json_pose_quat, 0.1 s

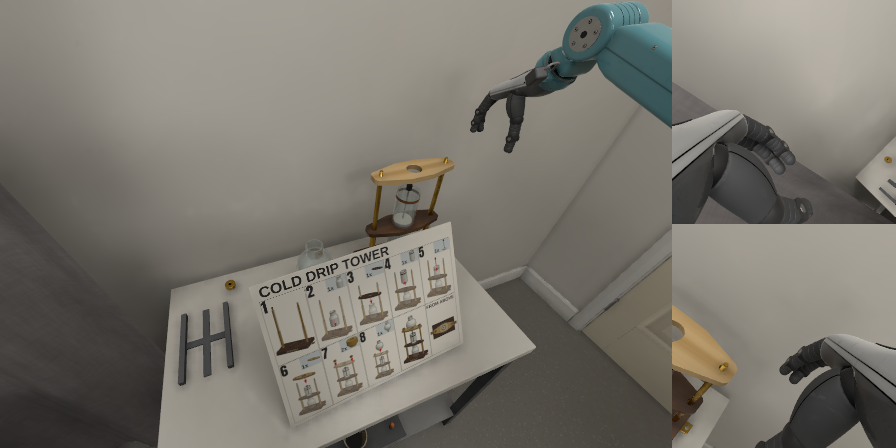R 611 -489 397, 0 0 -100, 100 -1 0, 86, tips 15 -4 124, 24 97 126, 6 97 125. L 450 311 683, 0 0 -100, -100 0 0, 38, tips 15 -21 124, 24 -73 125, 7 -74 125. Base. Head -15 42. Camera 150 -21 651, 72 -19 -67, -26 -97 0
{"right": {"position": [0.611, -0.489, 0.397], "rotation": [0.001, 0.709, 0.705, -0.001], "gripper": 0.086, "thumb": [0.015, -0.004, 0.124], "index": [0.024, 0.097, 0.126], "middle": [0.006, 0.097, 0.125]}, "left": {"position": [0.450, 0.311, 0.683], "rotation": [0.002, 0.707, -0.707, -0.001], "gripper": 0.038, "thumb": [0.015, -0.021, 0.124], "index": [0.024, -0.073, 0.125], "middle": [0.007, -0.074, 0.125]}, "base": [0.000, 0.000, 0.000], "head": [-0.259, 0.731]}

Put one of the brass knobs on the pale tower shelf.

{"right": {"rotation": [0.000, 0.709, 0.705, 0.000], "index": [0.024, 0.098, 0.125]}, "left": {"position": [0.448, 0.310, 0.684], "rotation": [0.001, 0.707, -0.707, -0.001], "thumb": [0.015, -0.020, 0.124], "index": [0.024, -0.074, 0.125]}, "base": [0.004, -0.053, -0.060], "head": [-0.257, 0.730]}
